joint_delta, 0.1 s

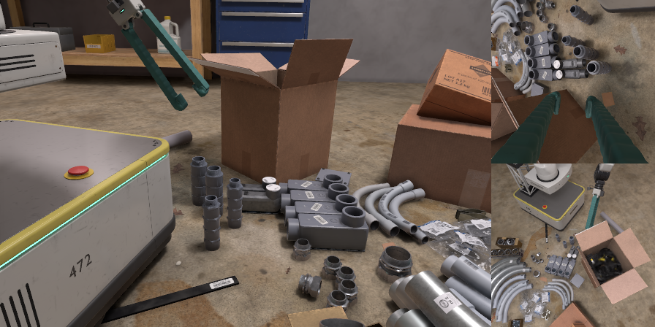R joints -9 49 145 66 -39 -58, 609 -151 316, 15 -55 -82, -4 82 -57, 60. Torso joints 110. Camera -346 -636 545, 88 28 -39, 31 -95 2

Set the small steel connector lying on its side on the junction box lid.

R547501500540509369500
